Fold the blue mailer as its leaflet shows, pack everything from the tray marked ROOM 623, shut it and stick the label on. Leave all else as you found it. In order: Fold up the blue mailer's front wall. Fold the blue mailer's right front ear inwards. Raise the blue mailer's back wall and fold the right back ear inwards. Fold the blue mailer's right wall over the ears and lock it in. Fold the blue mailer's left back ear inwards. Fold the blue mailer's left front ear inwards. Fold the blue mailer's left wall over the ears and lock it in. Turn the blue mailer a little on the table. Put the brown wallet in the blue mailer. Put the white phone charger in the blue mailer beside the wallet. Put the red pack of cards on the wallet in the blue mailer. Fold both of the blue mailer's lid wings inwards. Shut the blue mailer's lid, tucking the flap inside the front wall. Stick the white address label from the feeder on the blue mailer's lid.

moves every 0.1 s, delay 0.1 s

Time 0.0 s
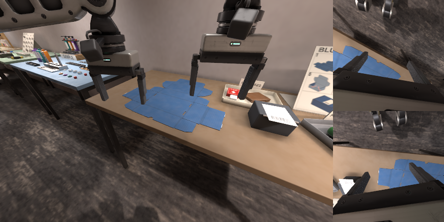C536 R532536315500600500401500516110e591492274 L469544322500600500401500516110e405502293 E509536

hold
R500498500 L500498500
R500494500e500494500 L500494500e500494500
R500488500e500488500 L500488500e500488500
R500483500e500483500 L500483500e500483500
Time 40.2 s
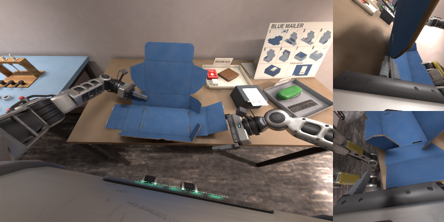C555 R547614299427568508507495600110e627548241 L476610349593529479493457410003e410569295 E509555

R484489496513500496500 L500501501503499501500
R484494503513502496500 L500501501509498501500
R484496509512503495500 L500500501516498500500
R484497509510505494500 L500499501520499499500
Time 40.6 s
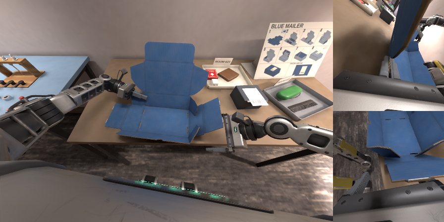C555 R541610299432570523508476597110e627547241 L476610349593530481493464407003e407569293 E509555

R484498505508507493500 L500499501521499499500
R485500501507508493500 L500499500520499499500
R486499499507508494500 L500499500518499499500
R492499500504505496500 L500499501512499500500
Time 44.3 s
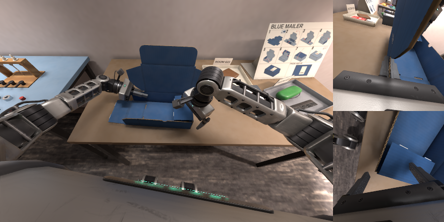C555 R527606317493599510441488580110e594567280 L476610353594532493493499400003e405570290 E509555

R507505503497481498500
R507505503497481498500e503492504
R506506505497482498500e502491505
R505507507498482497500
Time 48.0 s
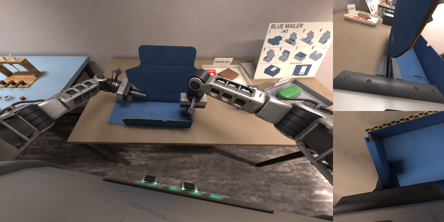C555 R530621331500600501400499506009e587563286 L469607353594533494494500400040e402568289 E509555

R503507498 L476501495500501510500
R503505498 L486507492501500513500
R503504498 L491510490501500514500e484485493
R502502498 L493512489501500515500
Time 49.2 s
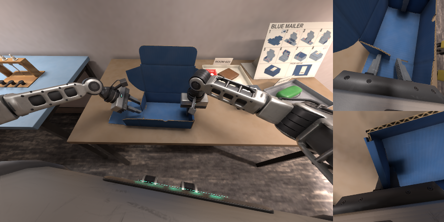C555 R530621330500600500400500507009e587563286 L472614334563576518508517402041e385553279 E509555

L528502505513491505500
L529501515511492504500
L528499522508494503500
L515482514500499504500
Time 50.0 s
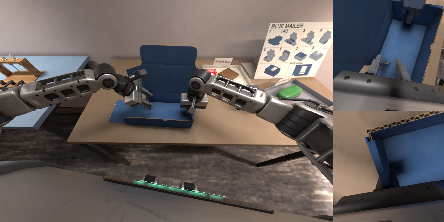C555 R530621330500600500400500507009e587563286 L478598333549585519504519402041e390552287 E509555

L461495464489506505500
L458501463489506505500
L459504464489506505500
L468518474491504504500
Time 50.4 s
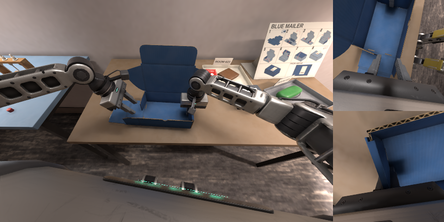C555 R530621330500600500400500507009e587563286 L463598319544590503496505400041e380543275 E509555

L479533488494503502500
L490535506
L499527522e511514516
L508515532
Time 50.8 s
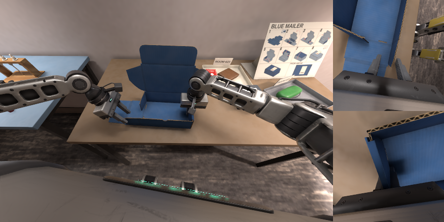C555 R530621330500600500400500507009e587563286 L458611320543590497493500400041e381546275 E509555

L514505536
L524501530
L532500521
L537499509
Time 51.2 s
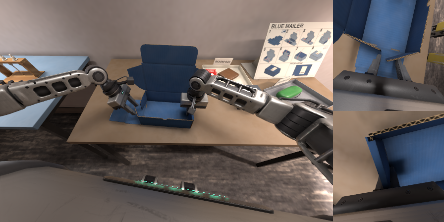C555 R530621330500600500400500507009e587563286 L467612333543590497493500400041e391553287 E509555

L538500496
L534500482
L527498474
L514485483500500500500
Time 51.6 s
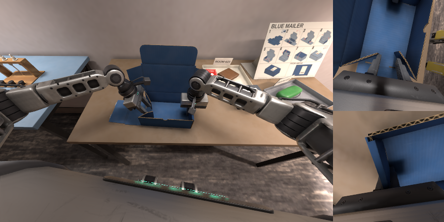C555 R530621330500600500400500506009e587563286 L482612327542591497493500400040e397557292 E509555

L501469499e497485505
L494461507e495481505
R500501500 L493462507
L496476505
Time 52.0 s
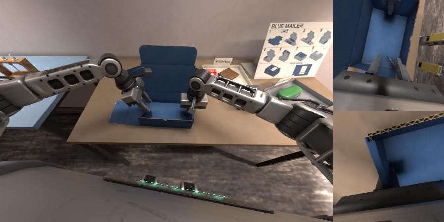C555 R530621330500600501400500506009e587563286 L481597328542591497493500400041e395551294 E509555

hold
L500500500
hold
hold
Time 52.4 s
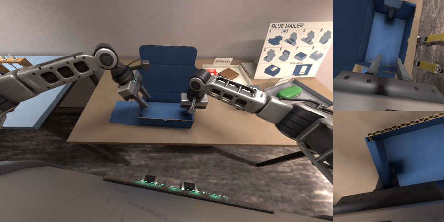C555 R530621330500600501400500507009e587563286 L481595328542591497493500400041e395550294 E509555

hold
L496500500500500500540
R500500500499500501500 L480496497500500499540
R500500500499500503500 L464492492500500498540
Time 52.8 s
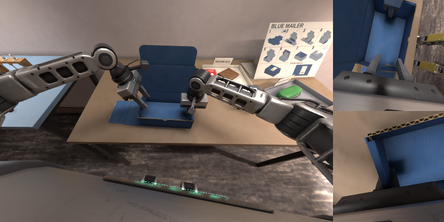C555 R530621330499600500400499506009e587563286 L475593327543590497493500400085e392549291 E509555

R500501500500500504500 L456491490500500498534
R500501500500500504500 L455491490500500498500
R500501500500500504500 L455491490499500498500
R500500500500501504500 L455492491
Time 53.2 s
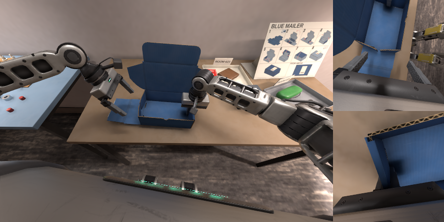C555 R530621330494600501400494506009e590564284 L457590323546589497493500400110e380540275 E509555

R500500500500500504500 L455497492500500499500
R501500500499500504500e505498498 L454502493500500498500
R500500500500500504500 L454507494
R500501500500500503500 L456512495
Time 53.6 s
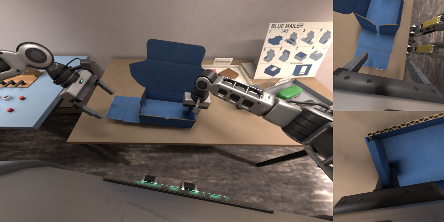C555 R530621330488599501401488507009e592564283 L437590320548588497493500400110e374530261 E509555

R500500500500500504500 L462520496500500499500
R500500500500500504500 L469529497499500497500
R500500500500500504500 L483538498499500496500
R500500500500500503500 L499542499500500496500
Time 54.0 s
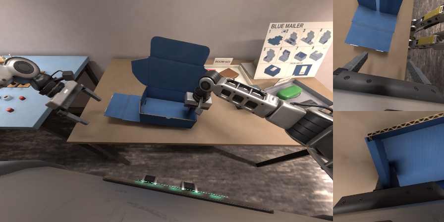C555 R531621330483599502402483506009e594564281 L424602318551586496494500400110e373528257 E509555

R500500500500500502500 L515530499
L526513499
L527494498
L523480498500500499500
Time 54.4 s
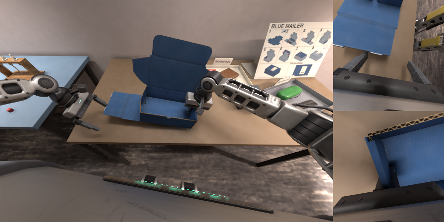C555 R531621330482598502402482506009e594564281 L433609318553585497494500400110e374532261 E509555

R500500500499500495500 L521474498500500495500
R498501500499500491500 L523476499501501491500
R497501500499500489500 L526488500504501492500
R498501499499500488500 L529499501508501496500
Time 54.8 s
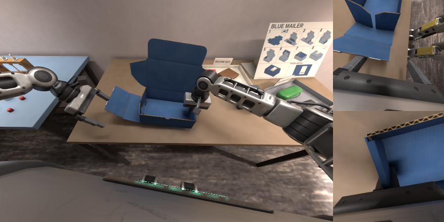C555 R531621330493600501400493507009e590563284 L442600318560580499494504400110e374531261 E509555

R499500499499500492500 L532498501508501504500
L534493502506500512500
L535491503505498514500
L535493503505498514500e514521533
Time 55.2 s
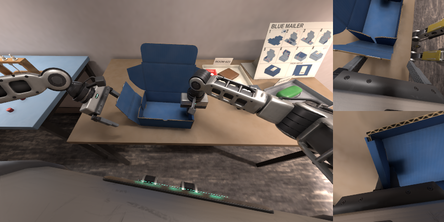C555 R530621330500600500400500506009e588563286 L457598318549587507493513401110e376537268 E509555

L535497502504498513500e521522540
L535500502504498513500
L532504501504499514500
L527507500504502515500
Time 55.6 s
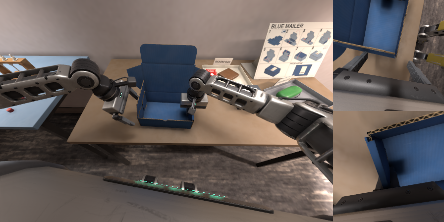C555 R531621330500600501400500507009e588563286 L472598319530594515492518402110e388548286 E509555

L520511499504506515500
L513513499503509514500
L506515499501511513500
L501516499500513512500
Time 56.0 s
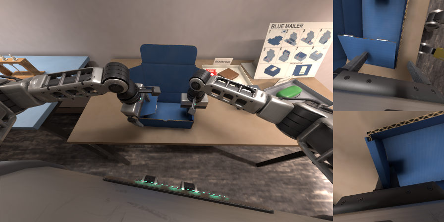C555 R531621330500600501400500507009e588563286 L478603319511598518477520405110e401553298 E509555

L495511499499515508500
L492505499497517504500
L490503499497518502500
L490503500497519501500
